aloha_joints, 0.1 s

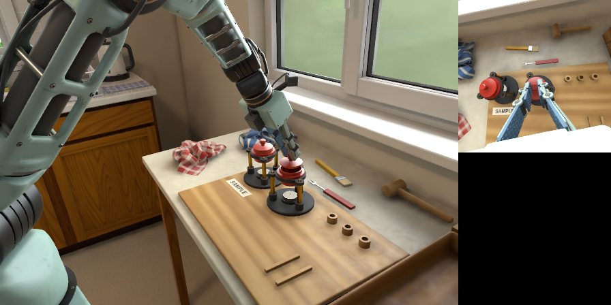R joints 43 37 57 106 -66 37 -123, 638 -14 172, 50 -5 -87, -11 -99 0, 16. Torso joints 324. Camera 37 -474 529, 60 68 -42, 73 -68 -8
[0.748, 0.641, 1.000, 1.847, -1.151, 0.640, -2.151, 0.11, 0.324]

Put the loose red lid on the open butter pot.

[0.734, 0.647, 0.984, 1.851, -1.171, 0.627, -2.133, 0.07, 0.324]
